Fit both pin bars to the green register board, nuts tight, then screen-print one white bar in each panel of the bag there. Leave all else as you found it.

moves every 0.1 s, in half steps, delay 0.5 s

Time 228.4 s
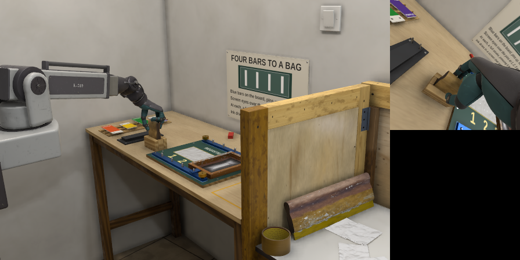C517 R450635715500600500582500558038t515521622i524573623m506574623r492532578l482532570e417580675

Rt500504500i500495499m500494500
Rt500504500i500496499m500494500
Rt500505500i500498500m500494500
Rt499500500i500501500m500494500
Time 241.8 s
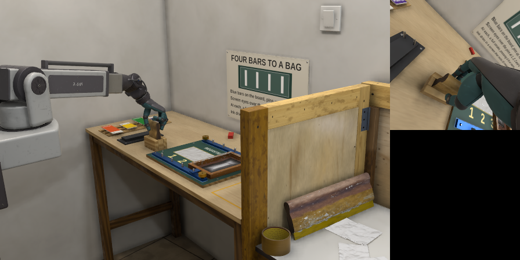C517 R451636716495599490587509549043t515518622i524575623m507576623r491531575l482531566e420579682

Rt500504500i500493500m500494500
Rt500504500i500493499m500494500
Rt500505500i500494499m500494500
Rt500505500i500495499m500494500
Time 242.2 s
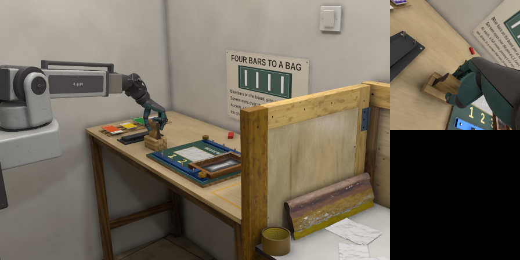C517 R451636715495599490587509549035t515522622i524571623m507573623r491532579l482532570e420579682

Rt500505500m500494500
Rt500505500i500497500m500494500
Rt500503500i500497500m500494500
Rt500507498i499498500m499496498r500499499
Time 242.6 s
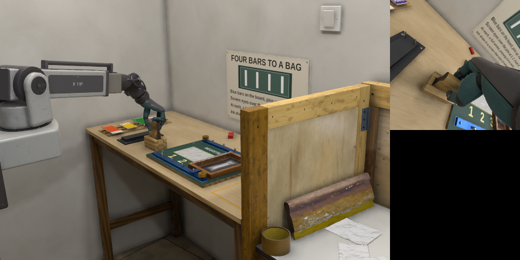C517 R451636715495599490587509549022t515527622i524562623m507565623r491532579l482532570e420579681

Rt502518493i498493498m499491495r500499496l501500497
R501500498t503528487i497488496m498486492l501499496
Rt504527487i498487496m499485492r500499496l502499496
Rt504528487i498486495m499484492r500499496l502499496
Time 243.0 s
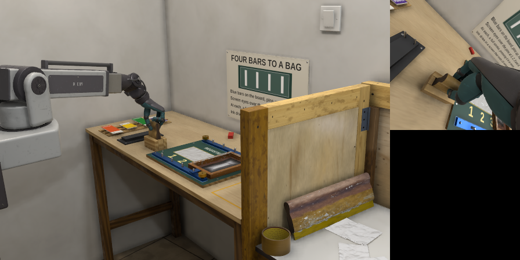C517 R451636715495599490586509549013t515531623i524558622m507559624r491532579l482532570e420579681

Rr500499496l502500496
Rr500499496l501499496
Rr500499496l501499496
hold
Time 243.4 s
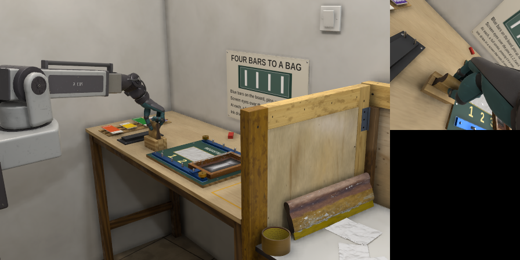C517 R451636715496599490586509549010t515533622i523558622m506559623r491531575l483531567e419579681

R501474498r500499496l500500497
R501440498
R508426495r500499496
R518430490r500500496l500501499
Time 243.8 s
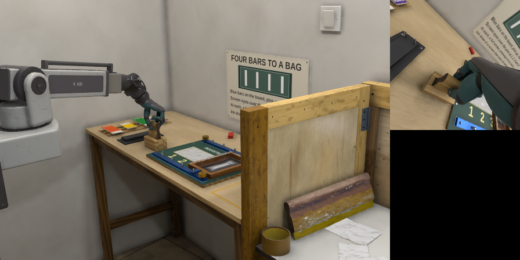C517 R451636715496599490586509549010t515533622i524557622m506559623r492529571l484530561e419579681

R543454473501498503500
R572486454500498504500
R589504443500498504500r500500497
R593508440500498504500
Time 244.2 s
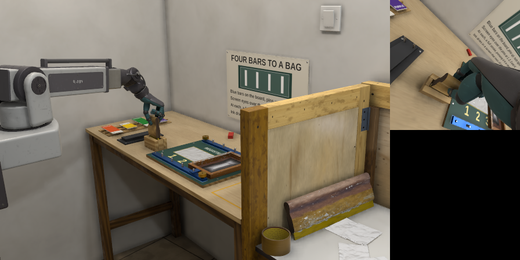C517 R451626714496599490586509549010t515533622i524557622m506558623r492528568l484530558e420571681

R590508441500498504500
R590506441498498503500
R590506441498498503500
R590506441498498503500
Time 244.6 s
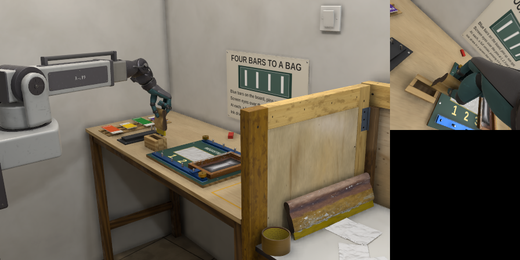C517 R462621708494599490586511550010t515533622i524557622m506558623r492529566l483531557e427566676

R591506439500498504500
R590506441500498504500
R590506441
R591506439499498502500
